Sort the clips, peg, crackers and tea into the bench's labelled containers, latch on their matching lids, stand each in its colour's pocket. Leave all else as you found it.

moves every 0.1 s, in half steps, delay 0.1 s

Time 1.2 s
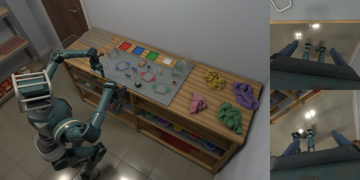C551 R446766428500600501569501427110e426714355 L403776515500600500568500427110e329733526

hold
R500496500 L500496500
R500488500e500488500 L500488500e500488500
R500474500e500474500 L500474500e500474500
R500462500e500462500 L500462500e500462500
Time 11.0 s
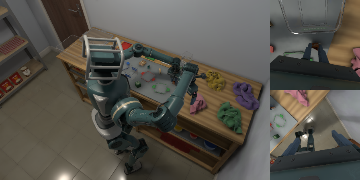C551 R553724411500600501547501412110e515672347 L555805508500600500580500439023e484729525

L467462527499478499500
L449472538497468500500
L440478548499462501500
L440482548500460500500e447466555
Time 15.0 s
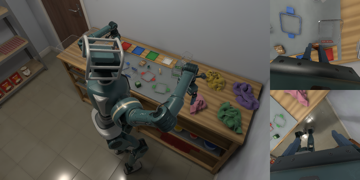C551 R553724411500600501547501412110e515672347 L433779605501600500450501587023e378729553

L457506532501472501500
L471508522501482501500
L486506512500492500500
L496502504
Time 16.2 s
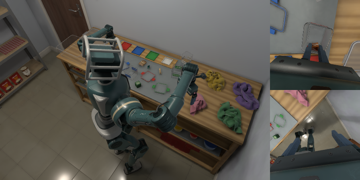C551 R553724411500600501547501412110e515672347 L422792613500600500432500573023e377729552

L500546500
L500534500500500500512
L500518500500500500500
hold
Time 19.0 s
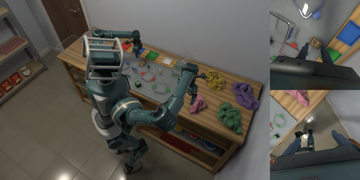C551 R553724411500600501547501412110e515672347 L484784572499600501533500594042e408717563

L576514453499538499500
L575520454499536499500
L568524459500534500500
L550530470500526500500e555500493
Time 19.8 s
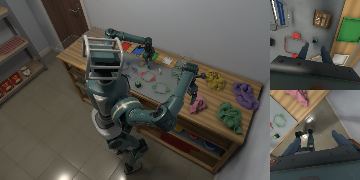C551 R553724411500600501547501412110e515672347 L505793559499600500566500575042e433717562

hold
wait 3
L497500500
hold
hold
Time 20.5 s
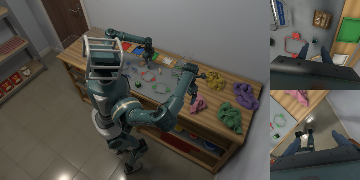C551 R553724411500600501547501412110e515672347 L505793559499600500566500576042e433717562

hold
L500518500499504499497
L501536501499506499500
L500546503500506500500
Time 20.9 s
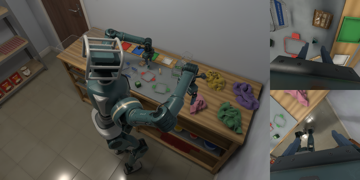C551 R553724411500600501547501412110e515672347 L505795559500600500567501574039e433718562

L500542500501504499497
L500536500
L500528500500502500497
L500516500
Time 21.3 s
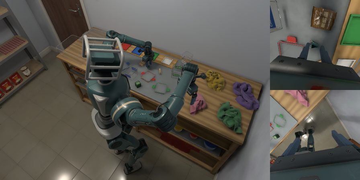C551 R553724411500600501547501412110e515672347 L505803559500600500569500573033e434721562

hold
hold
L500500500500500500497
hold
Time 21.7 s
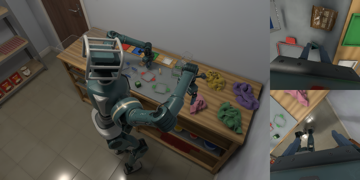C551 R553724411500600501547501412110e515672347 L505805559500600500569500572030e435722562

L500500500500500500497
hold
L500498500500500500497
hold
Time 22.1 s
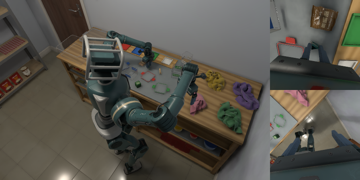C551 R553724411500600501547501412110e515672347 L505805559500600500569500572024e435722562

L501500499500500500497
hold
L500500500
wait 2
L499478501
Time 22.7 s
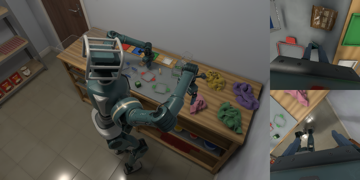C551 R553724411500600501547501412110e515672347 L505805559500600500569500572023e435722562

L494452503500498500500
L476432511499488499500
L454428523500478500500
L436436534500470500500
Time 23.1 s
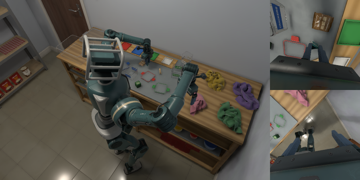C551 R553724411500600501547501412110e515672347 L501794561500600500565500576023e430719562

L427448538500466500500e419488502
L422460540500462500500e418490498
L422468540499462501500e423502495
L422476540499462501500e426510492
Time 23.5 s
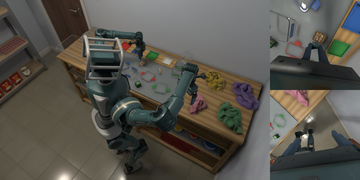C551 R553724411500600501547501412110e515673347 L486784569501600500543499590023e414716563

L422480540500464500500
L422482540500464500500
L422486540499464501500
L422488540499462501500
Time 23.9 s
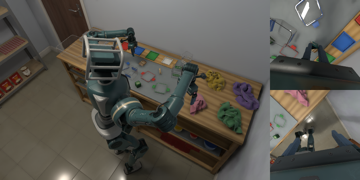C551 R553724411500600501547501412110e515673347 L470779578501600500518500598023e398719561

L422490540501462501500
L422490540501462501500
L424492539499464501500
L422494540500464500500
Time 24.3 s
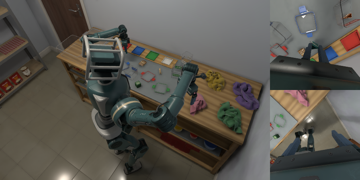C551 R553724411500600501547501412110e515673347 L454777587501600500490500599023e385724557

L422496540500464500500
L422498540501462501500
L424500541500462503500
L422502540499464501500e477522481
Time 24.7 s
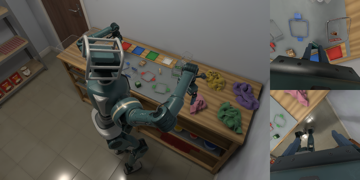C551 R553724411500600501547501412110e515673347 L437776595501600500463500593023e377729552

L424506539500464500500
L427508538500464500500
L432512535501468501500
L450514528501476501500
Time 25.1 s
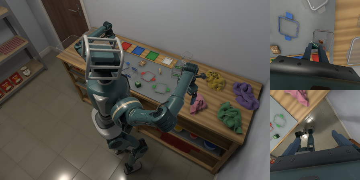C551 R553724411500600501547501412110e515672347 L421777604501600499440501580023e372732548

L465518517500484500500
L483512509500492500500
L494504503
hold
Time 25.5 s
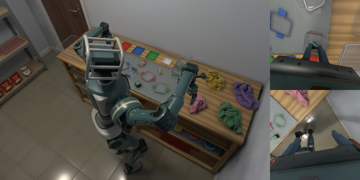C551 R553724411500600501547501412110e515672347 L415780607501600500432501574023e370733547

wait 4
L501500499
hold
hold
hold
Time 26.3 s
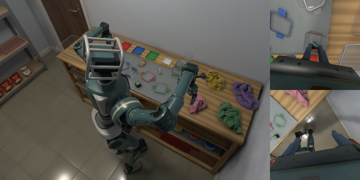C551 R553724411500600501547501412110e515672347 L415780607501600500433500574023e370733547

L500522500
L499546499499498501500
L499566499
L500572500e501504501
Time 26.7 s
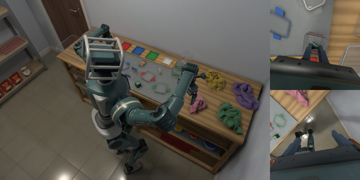C551 R553724411500600501547501412110e515672347 L415786607500600499432500573023e370733547

L500570500e503504503
L500560497e504502504
L500546500e503500500
L500534500501500499512
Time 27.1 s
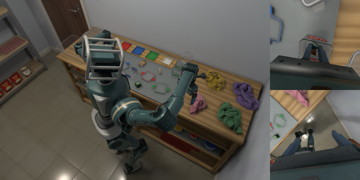C551 R553724411500600501548501412110e515673347 L415800607500600499432500573023e371733547

L500518500
hold
L500500500
hold
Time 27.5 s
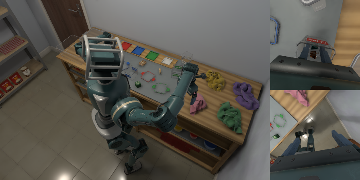C551 R553724411500600501547501412110e515672347 L415804607500600500432500573035e371733547

hold
L500478500
L500454500
L499432499
L500424500
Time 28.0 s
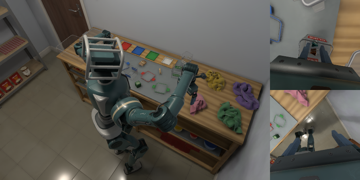C551 R553724411500600501547501412110e515672347 L415797607500600500432500573035e370733547

L500434500
L499452501e501504501
L499476501
L500492500
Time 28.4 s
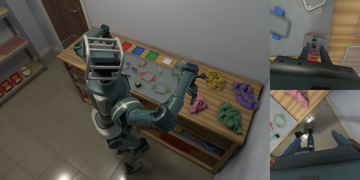C551 R553724411500600501547501412110e515672347 L415785607500600500432500573035e370733546

hold
hold
hold
B500497495
B500491487
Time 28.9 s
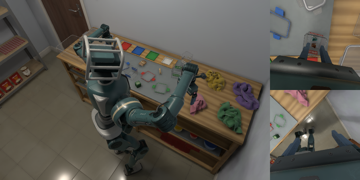C551 R553724411500600501547501412110e515673347 L415785607500600500432500573035e370734546

B499484477
B499477469
B499472461
B499469455
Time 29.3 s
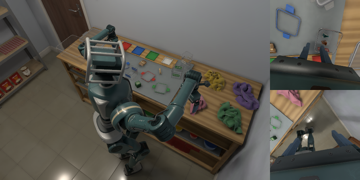C551 R555724396500600501541501409110e512673337 L431785601500600500438501578035e379734545

B498466451
B498465450
B498464450
B499466452
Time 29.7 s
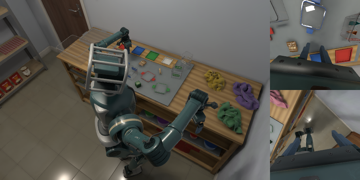C551 R555724366500600501527501404110e504673314 L462784586500600500449500586035e402734538

B499469455
B499473461
B499478468
B499484477
